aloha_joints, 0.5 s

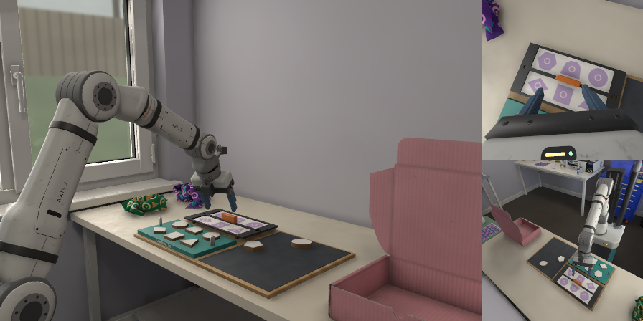R joints -6 23 95 7 34 -15, 698 87 79, 47 13 -87, 28 -96 1, 76. Torso joints 226. Camera -224 -756 417, 76 63 -16, 64 -77 -1
[-0.111, 0.397, 1.651, 0.129, 0.592, -0.261, 0.69, 0.226]

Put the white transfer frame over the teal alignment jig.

[-0.174, 0.487, 1.529, -0.258, 0.663, 0.475, 0.69, 0.226]
